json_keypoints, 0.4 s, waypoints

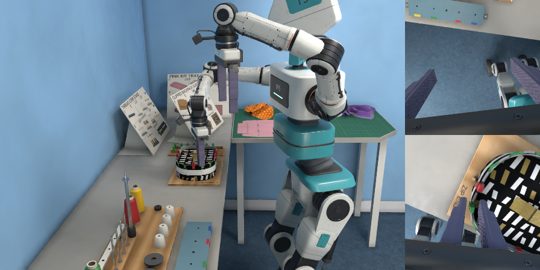R 456 -80 99, 0 0 -100, 4 -100 0, 21. L 430 329 463, 0 0 -100, 0 -100 0, 128. Base. Camera 705 1496 790, -15 -93 -34, -98 18 -4
{"right": {"points": [456.0, -80.5, 219.3, 455.2, -59.9, 99.4, 456.6, -100.8, 99.3]}, "left": {"points": [430.3, 329.6, 582.9, 430.4, 255.5, 463.0, 430.3, 403.5, 462.9]}, "base": [0.0, 0.0, 0.000]}

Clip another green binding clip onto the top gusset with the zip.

{"right": {"points": [452.4, -104.5, 239.9, 452.2, -84.0, 120.0, 452.7, -124.9, 119.9]}, "left": {"points": [430.3, 329.5, 582.9, 430.5, 255.4, 462.9, 430.4, 403.4, 462.8]}, "base": [-0.2, 0.0, 0.000]}
